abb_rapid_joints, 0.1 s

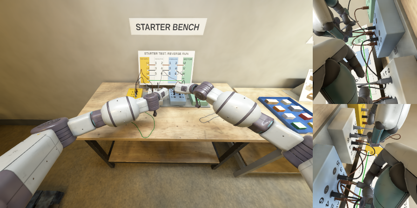R joints 67 48 -55 101 39 -31 -40, 861 -188 151, 84 -16 -51, 22 97 7, 0, tips 22 45 133, 27 69 135, 9 56 78. L joints 76 30 -75 102 -6 -53 7, 841 -12 132, 83 33 -44, -42 90 -13, 11, tips 24 -36 133, 26 -81 135, 9 -54 92. Torso joints 507. Base. Head 0 43. Camera 180 0 622, 73 0 -68, 0 -100 0
T_ROB_R: MoveAbsJ [67.2,48.0,-54.7,101.3,38.8,-31.1,-39.8], vmax, fine, tool0;
T_ROB_R: g_MoveTo 0.0;
T_ROB_R: Set_thumb [21.6,44.6,132.6];
T_ROB_R: Set_index [27.3,69.2,135.1];
T_ROB_R: Set_middle [8.7,56.1,78.4];
T_ROB_L: MoveAbsJ [76.5,30.1,-75.4,101.8,-6.0,-53.4,7.1], vmax, fine, tool0;
T_ROB_L: g_MoveTo 11.2;
T_ROB_L: Set_thumb [24.1,-35.7,133.0];
T_ROB_L: Set_index [25.8,-80.6,135.4];
T_ROB_L: Set_middle [8.8,-54.1,92.0];
Set_torso [506.8];
Set_base [0.0,0.0,0.0];
Set_head [-0.1,43.0];

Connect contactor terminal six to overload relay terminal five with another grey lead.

T_ROB_R: MoveAbsJ [60.2,41.1,-46.8,102.9,17.7,-39.7,-29.0], vmax, fine, tool0;
T_ROB_R: Set_thumb [25.2,57.0,126.8];
T_ROB_R: Set_index [29.3,58.4,129.5];
T_ROB_L: MoveAbsJ [80.4,35.4,-77.6,103.5,4.9,-43.6,1.2], vmax, fine, tool0;
T_ROB_L: g_MoveTo 11.1;
T_ROB_L: Set_thumb [24.3,-35.8,133.0];
T_ROB_L: Set_index [25.6,-80.9,135.6];
T_ROB_L: Set_middle [8.8,-54.0,92.2];
Set_base [-0.1,0.2,0.0];
Set_head [0.0,43.0];
